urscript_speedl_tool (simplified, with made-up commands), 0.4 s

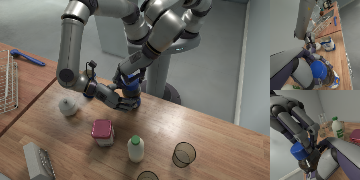R -31 569 418, 71 53 47, 52 5 -85, 67, tips 15 6 137, 26 91 138, 6 88 138, -15 84 134. L -25 492 420, 0 100 -2, 97 1 23, 55, tips 17 -17 137, 26 -90 138, 5 -87 138, -11 -28 71. Camera 654, -2 79 61, 100 2 0

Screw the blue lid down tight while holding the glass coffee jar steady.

right: speedl(in_tool([0.000, 0.000, 0.000, 0.00, 0.00, 0.00]), a=5)
right: rq_move(129)
right: set_thumb([0.000, 0.000, 0.000])
right: set_index([0.000, 0.000, 0.000])
right: set_middle([0.000, 0.000, 0.000])
right: set_ring([0.000, 0.003, -0.002])
left: speedl(in_tool([0.006, 0.003, 0.002, -0.03, 0.01, -0.04]), a=5)
left: rq_move(114)
left: set_thumb([-0.004, 0.104, 0.028])
left: set_index([0.003, -0.056, 0.007])
left: set_middle([0.000, -0.062, 0.016])
left: set_ring([0.000, 0.000, 0.003])
